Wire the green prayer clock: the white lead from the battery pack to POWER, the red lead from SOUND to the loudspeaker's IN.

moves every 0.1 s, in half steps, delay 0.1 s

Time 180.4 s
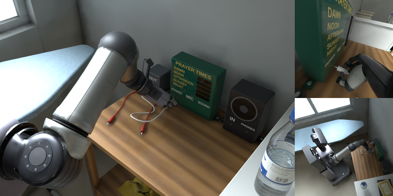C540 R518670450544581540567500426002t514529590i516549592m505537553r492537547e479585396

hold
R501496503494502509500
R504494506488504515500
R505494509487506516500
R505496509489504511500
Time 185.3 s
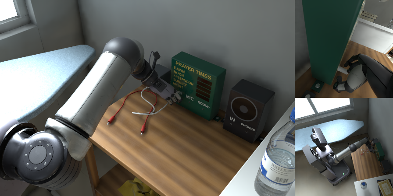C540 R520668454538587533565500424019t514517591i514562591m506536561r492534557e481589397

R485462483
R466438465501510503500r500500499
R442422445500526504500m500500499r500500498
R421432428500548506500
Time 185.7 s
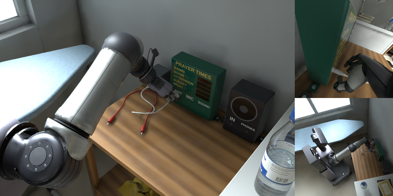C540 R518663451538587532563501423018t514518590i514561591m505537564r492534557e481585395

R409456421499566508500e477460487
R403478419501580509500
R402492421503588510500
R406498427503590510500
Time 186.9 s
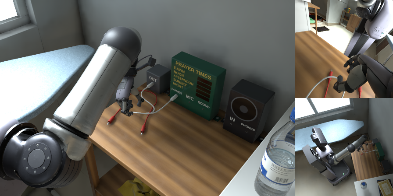C540 R487658426540589480438510422018t514518590i514561591m505537563r492534556e482580392

R509512527497584492500e550568498
R509512525497574492500e540560496
R507510520497562492500e532548495
R506506513498544495500e523534496
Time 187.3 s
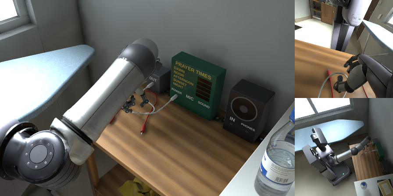C540 R488660430531587462411512456018t514518590i514561591m505537563r492534556e490591392

R502502507499526497500e514520497
hold
hold
hold
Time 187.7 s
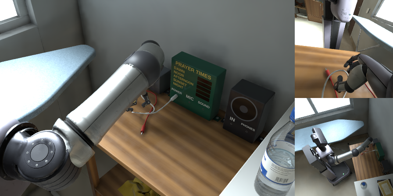C540 R488661431526586456405513470018t514518590i514561591m505537563r492534556e493595391

R498498499
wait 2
R507494481t500501500i500498499
R516492465t500508498i501492497m500500498r500500498
R524490449t500502500i500498500m501500500r500500499
R526496444t501509498i501492498m500500498r500500498
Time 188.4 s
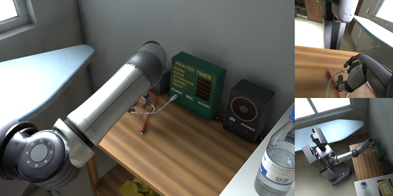C540 R490660428526586457405514470013t514522589i515556590m505537562r492534555e494594390

R523512453499502497500t501499502i500502502m500500501r500500501
R517534468t501502500i501496500m500500499r500499500
R508550486t500496501i499504501m500500501r500500501
R500560500m500500501
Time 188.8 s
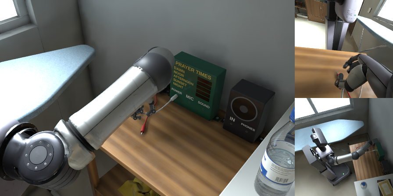C540 R494663421526586456405514471009t515524590i515554591m505537561r492534555e499592384

R497560507500500500500i499503501
R494560510
R494550509
R496540505
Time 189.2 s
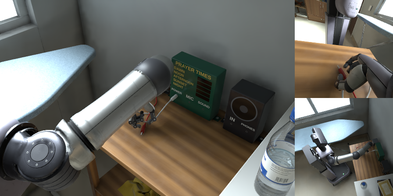C540 R494673422526586456405514471013t514521590i514558592m505537562r492534555e498597386

R497524501
hold
hold
hold
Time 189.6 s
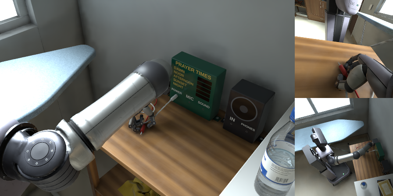C540 R493676422526586456405514471013t514521590i514557591m505537562r492534555e498600388

R500504500t500504501i500497501
R500506500i500496501
Rt500504500e505510498
Rt500503500i500496501
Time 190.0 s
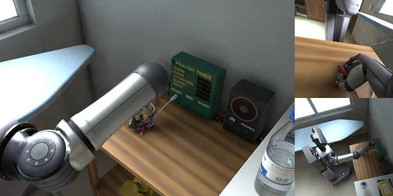C540 R493677422526586456405514471009t514524591i515554591m505537562r492534555e498600388

Ri500496501
Rt500501500i500496501
Rt500501499i500498500
Rt501505497i501495498m500500498r500500498
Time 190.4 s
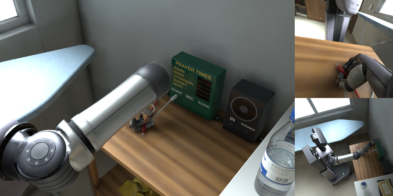C540 R493677422526586456405514471005t514526591i515550591m505536562r492534555e499601388

Rt501510495i501492496m500500497
Ri502491496r500500497
Rm500500497
Rt501508497m500500497r500500498
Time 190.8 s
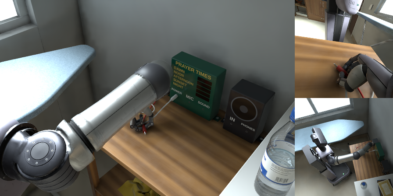C540 R493677423526586456405514471002t515528589i516548591m505537560r492534553e499601388

Ri501492496r500500498
Rt501508497m500500497r500500498
R501494498r500500498
R501486498
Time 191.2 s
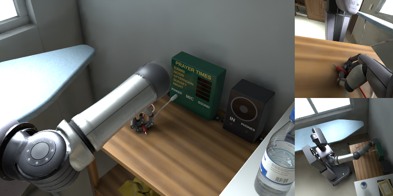C540 R493677423526586456405514471001t515529589i517548591m505537556r492534551e499601388

R501474498t501508497i501491496m500500498r500500498e506490490
R498464499t501506498i500494497r500501498e506488490
R497456501t501504499i500496498m500501498
R497456501r500501498
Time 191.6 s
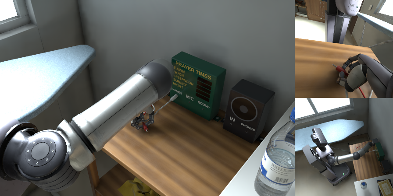C540 R494673422526586456405514471001t514529589i516548592m505537554r491535549e499600387

R498466499
Ri500495498
hold
hold
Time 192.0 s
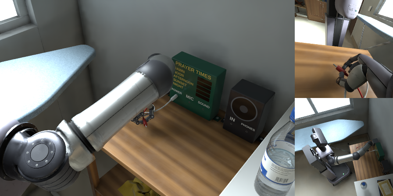C540 R494668422526586456405514471002t515528590i516548592m505538553r491536548e500597385

hold
R497492490501486503500
R495486479501470503500
R497478464502450505500
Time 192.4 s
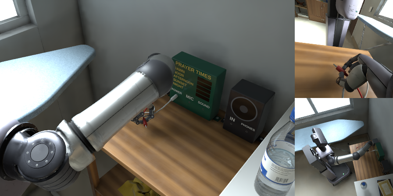C540 R494668422527586457406514468002t515528590i515548592m505538553r491536547e500597385

R497472454504436506500
R497468447503426508500
R499466444503420510500
R503468448499416508500
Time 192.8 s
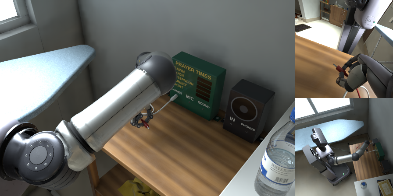C540 R494664415537588470422512438002t515528590i515548592m505538553r491536547e501592381

R510472452497416507500
R519478462496416505500t500505498
R528486472495416502500
R540492486494416500500
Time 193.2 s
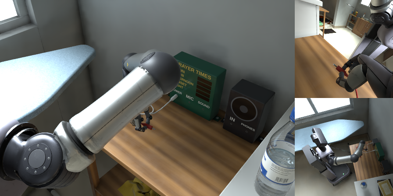C540 R496660409543590489458508409002t514528590i515548592m505538553r491536547e502586375

R549500496493416495500
R561508509493418491500
R570514519494418487500t501505498
R581520530495418485500t501506498i501494497
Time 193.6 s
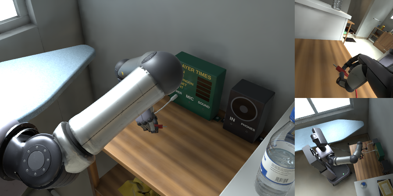C540 R505660409546588507504505400002t514528590i515548592m505538553r491536547e503584371

R587526536498416484500t501507497i501493496r500501500
R592530540500416483500t502508497i502492496
R596530546503418482500t502509496i502491495
R597530555504432484500t502510496i502490495
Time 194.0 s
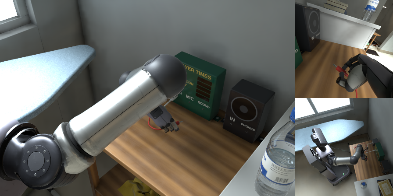C540 R519665415546585527548502412002t514529590i516548592m505538553r491536547e505584369

R595526565504446489500
R582522565503468493500i501490494
R563516557r500500499
R538508539503494497500
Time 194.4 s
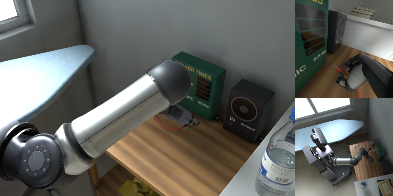C540 R533669425541582541571500429001t514529590i515548592m505538553r491536547e507587367

R519502523
Rt502508496i502492495
Rt502505498i501495497
Rt502504498i501496497
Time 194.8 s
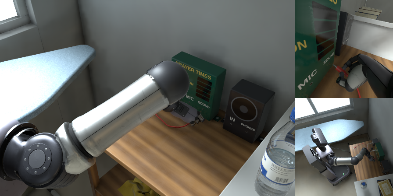C540 R537670429541581542572500430002t514529590i516548592m505538553r491536546e506589370

R498498499t501504498r500500501
hold
hold
R503500503
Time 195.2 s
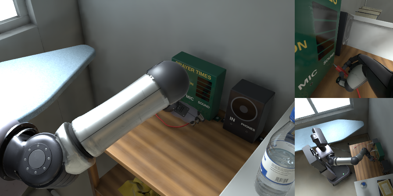C540 R537670429541581542572500430002t515528590i516548592m505538553r491536547e506589370

R509500510
R512500513
R510498513
R508494507
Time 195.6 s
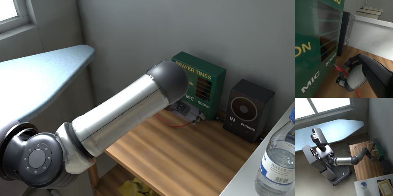C540 R539670431541581542572500430002t515528590i516548592m505538553r491536547e506589371

R505488504
R506484502
R506484502
hold
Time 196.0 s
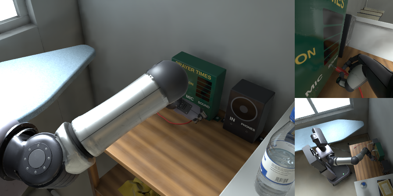C540 R540669432541581542572500430002t514528590i516548592m505538553r491536547e506589371

R503492503t502506498i501495498
Rt502507497i501494497
R500496504t502508497i501493497
Rt502509496i501492495
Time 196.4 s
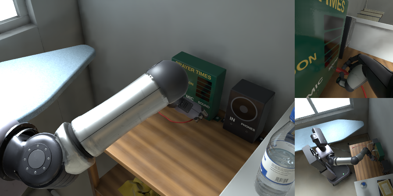C540 R540668432541581542572500430002t514529590i516548592m505538553r491536547e506589371

Ri501491495
Rt502510496i501490495
Rr500500499
Rt503515492i503485491r500499500
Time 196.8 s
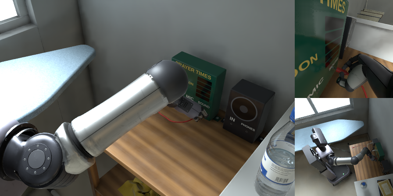C540 R540668432541581542572500430002t514529590i515548592m505538553r491536547e506589371

R500500504500504500500t505521487i505481486
R502500507500506500500t505521486i505480485
R502500507500508500500t505522486
R503498508r500501500
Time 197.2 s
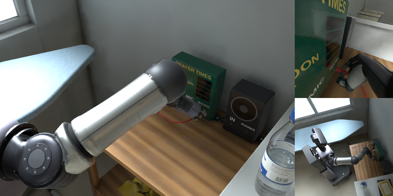C540 R540668432542581541570500429001t514529590i515548592m505538553r491536547e506589371

R505500509500504500500i505479484
R506498511
R511498515
R513498520
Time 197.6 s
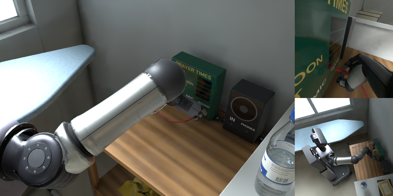C540 R541668433543581540569500427001t514529590i515548592m505538553r491536547e505590373

R515500523
R515500523
R510500517
R508498514t504521487
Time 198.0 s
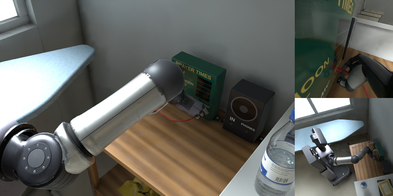C540 R542668434543581540569500427001t513530590i515549593m505538553r491536547e505590374

R505498509
R501500503
R497500497
R495500496
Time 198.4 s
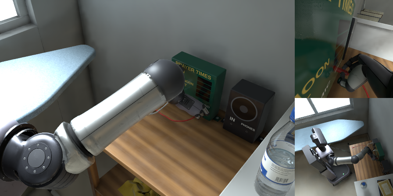C540 R542668435543581540569500427001t512530590i515549593m505538553r491536547e505590374

R495500496
hold
Rt505519488i505480485r500500499
Rt505521486i505479483
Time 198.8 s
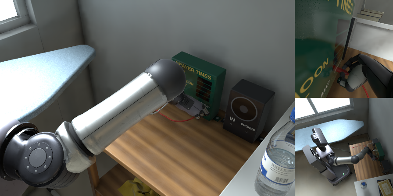C540 R542668434543581541569500427001t513530590i515549593m505538553r491536547e505590373

hold
hold
hold
Rt502511494i502488493
Rt499500500i500499500
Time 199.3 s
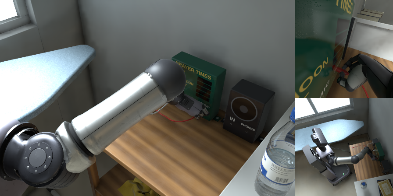C540 R542668434543581541569500427001t513530590i515549593m505538553r491536546e505590373

Rt499498500i499501500
Rt499497500i497503500
Rt500496500i499504500
Rt500492500i498509499m500499502r500499502
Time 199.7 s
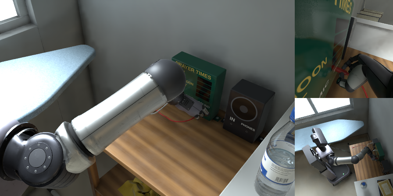C540 R542668434543581540569500427004t513527590i516551593m505538553r491536546e505590373

Rt500491500i498511498m500500505r500499504
Ri498508498m500500505r500499505
Rm500500505r500499505
Rt501499500m500500504r500499504
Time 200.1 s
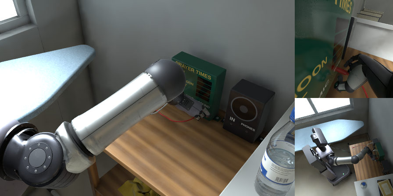C540 R542668434543581540569500427018t513519590i514561591m505537558r492535551e505590373

R494484493m500499504r500499504
R483462483i500499500
R461442478499504502500
R430430481497508501500e494462478
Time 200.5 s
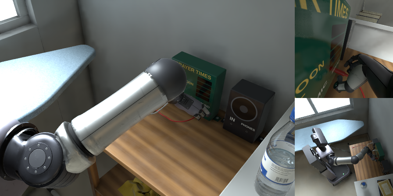C540 R541665433543581540569500427018t514518590i514561591m505536562r492534555e505589372

R403430494497514503500e480462503
R382442510494520504500
R369454522493524506500
R362466529494526509500
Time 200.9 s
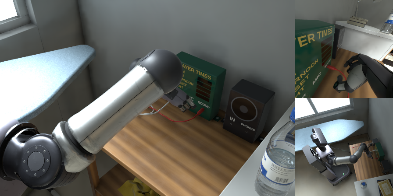C540 R526655432544582536563500422018t514518590i514560591m505536562r492534555e503582371

R359476531494526509500
R356484532494526509500
R356490534494526509500
R356498534494528509500e414504578
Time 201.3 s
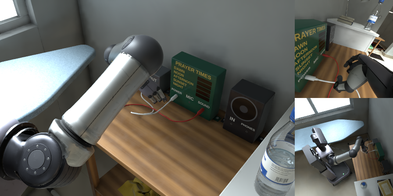C540 R504651436545585527551500414018t514518590i514560591m505536562r492534555e493580382

R360504533494526509500e409506574
R365508533496526509500e398504567
R377508529497522507500e411510557
R396508524497520507500e427514544
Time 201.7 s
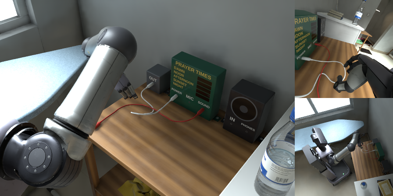C540 R482652441544588518538500407018t514518590i514560591m505536562r492534555e479581394

R425506516498514506500e452516530
R457504507
hold
hold
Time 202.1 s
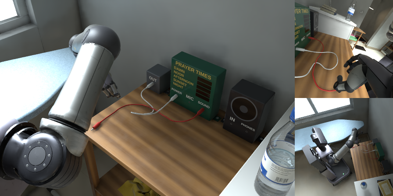C540 R471653444543589513531499405018t514518590i514560591m505536562r492534555e470583400

hold
hold
R488502491502514501500e490498503
R479506483501530503500e485500505
R464510471500548504500e484504507
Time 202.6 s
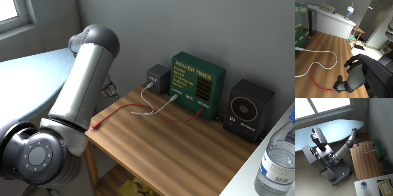C540 R470653443543589512527500404018t514518590i514560591m505536562r492534555e469583400

R456514463500562504500
R454518463500572504500
R457520466500580504500
R465518473499582502500e528530505
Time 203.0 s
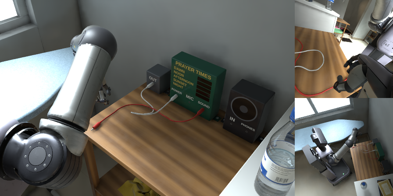C540 R463656437543590498494501400018t514518590i514560591m505536562r492534555e467584401

R471518480498584499500
R480516486498582499500
R485518490499582497500e541528495
R490516494497582497500e556538488
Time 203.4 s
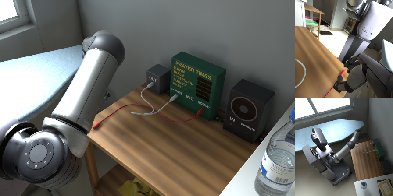C540 R459659434537590479450500413018t514518590i514560591m505536562r492534555e472589402

R491516496497584497500e571550483
R494516498494584498500e579556475
R498514499494584498500e582556468
R500514500494582498500e580556461
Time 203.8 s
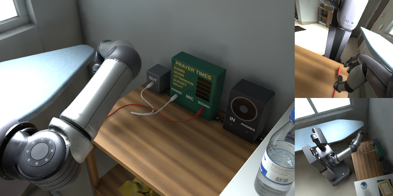C540 R457662433525589462417500445018t514518590i514560591m505536562r492534555e481596400

R500514500494582498500e579552452
R500516500492582499500e575552446
R500514500492584499500e571540440
R501514498493584502500
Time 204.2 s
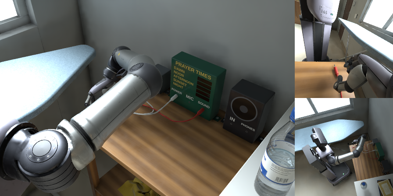C540 R457664432506587452401500487018t514518590i514560591m505536562r492534555e494604393

R501514498493582502500e562520430
R501514498495578502500e556518428
R501512498495572502500e550520432
R501510498495562502500e539510440
